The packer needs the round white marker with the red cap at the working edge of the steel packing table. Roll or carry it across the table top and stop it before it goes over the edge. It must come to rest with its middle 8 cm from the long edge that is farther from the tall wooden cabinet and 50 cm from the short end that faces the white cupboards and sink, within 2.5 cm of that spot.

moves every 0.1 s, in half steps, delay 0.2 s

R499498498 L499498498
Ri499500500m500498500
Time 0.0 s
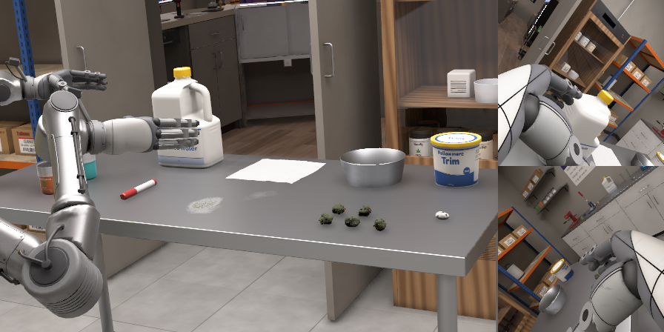C515 R451584657548521585587497451104t509490633i525612635m507613635r489613631e414620555 L385581800589522461458515411104t509510633i525388635m506387635r489387631e269637801

Ri497500500m499479498r500489501
Ri494500500m498453484r499455493
Ri493500499m500442458r499437468
Rm501459454r500447443
Rm502483468r501476450
Rm501496487r501495477
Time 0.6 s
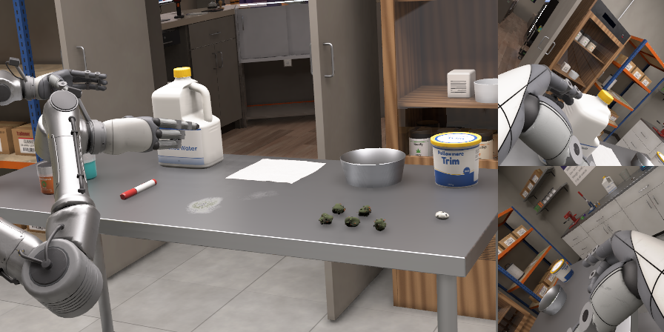C515 R451584657548521585587497451077t509490633i518612634m505555606r488555611e414620554 L385581800589522461458515411104t509510633i525388635m506387635r489387631e269637801

Rm500499493r501500493
Rm500500495r500501497
hold
Rt500502501i499498501
R488504516495500503500t501506501i500491502
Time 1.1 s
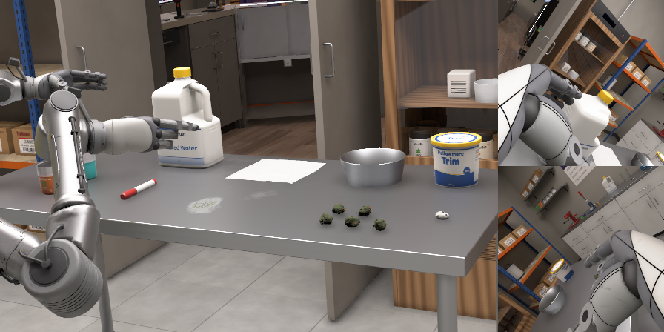C515 R451584657548521585587497451073t509490633i517612634m506547581r489544572e414620555 L385581800589522461458515411104t509510633i525388635m506387635r489387631e269637801

R475512543488500507500t502509501i500487502
R463518567481500510500t502510500i500487500
R451524581476500513500i500490498e571428604
R446528585475500516500i500491495e567396610
R444528583473500516500t501502498i500491492e558394615
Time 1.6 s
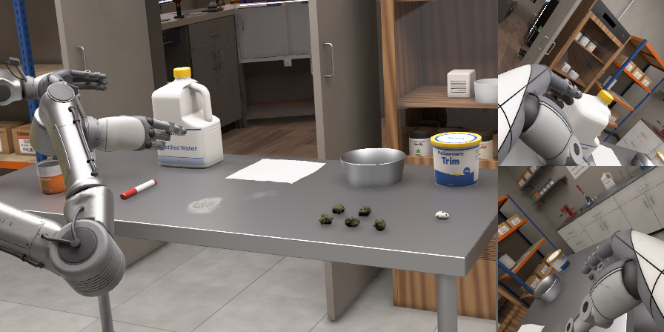C515 R445588668547532582587497452055t510501636i516597636m507547580r489544572e423617566 L385581800589522461458515411104t509510633i525388635m506387635r489387631e269637801

R445530581473500516500t501505499i500491490e543382618
R445530581473500516500t502509496i500496495e525358615
R445532579473500516500t502510493i500496496e508362615
R446534577473500518500t503510490e492390622
R448536578473500518500t502507495i500499500e482414623
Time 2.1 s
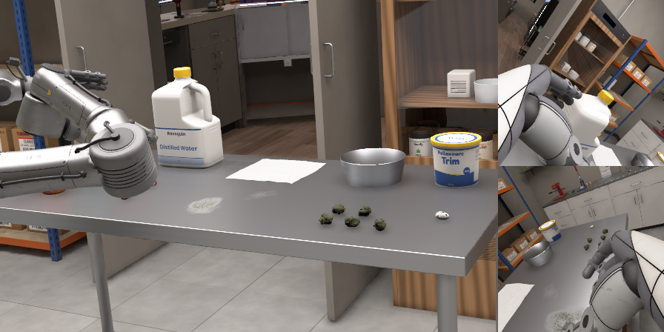C515 R430598691542556572587498451039t512510631i517584625m507547580r489544572e436585598 L385582800589522461458515411104t509510633i525388635m506387635r489387631e269637801

R449538580473500516500t500505501i501493499m500500498r500500499e474428619
R449540580473498516500t500498502i500499500m500500499r501500500e463434616
R451542581473498516500t501501497m500500501e454438610
R455544582475500516500t500502498i499501500m500500501e447444606
R461546581475500516500t500507499i501493498m500500498r500500498e440454600
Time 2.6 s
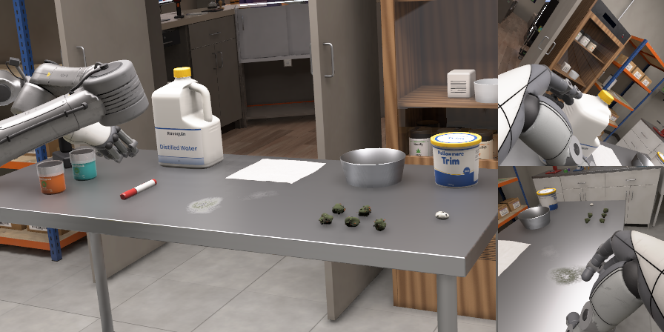C515 R416611714532578554587498451030t514517626i517579623m507547579r489544571e430561632 L385582800589522461458515411104t509510633i525388635m506387635r489387631e269637801

R469548581475498516500t500500499i500501500m500500499r499500500e437464594
R480550580477498517500t500499499i500501500e445494587
R495546569480498514500t500498498i499505501m500500502e466524570
R510540550485498511500t500500499m500500501e484538548
R514526528492498508500
